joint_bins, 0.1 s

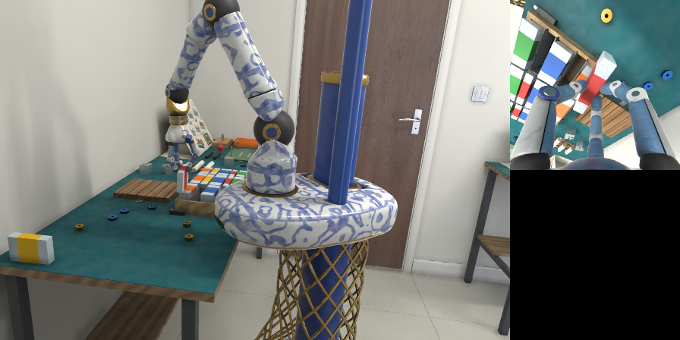R joints 36 23 -30 123 15 40 -48, 225 -323 964, -4 3 -100, 88 -46 -5, 19, tips 0 -22 147, 13 10 145, -11 10 145. Torso joints 590. Base. Camera 585 916 1342, -44 -85 -28, -89 45 5

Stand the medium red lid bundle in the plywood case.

134 123 123 137 126 124 124 7 128 128 128 128 128 128 128 128 128 128 128 128 128
